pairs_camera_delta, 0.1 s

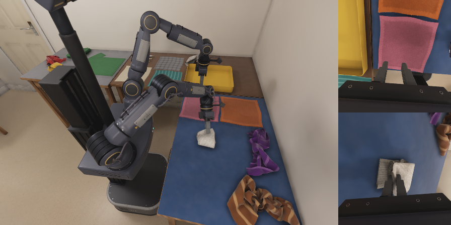R 222 105 916, 9 98 18, 5 18 -98, 8. L 208 -201 1024, 5 69 72, -20 71 -67, 33. Base. Camera 1589, -5 -69 -72

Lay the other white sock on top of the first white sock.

R: position x=+1 y=-1 z=+4 rotation rx=-2.0 ry=+1.8 rz=+2.4 grip=-1
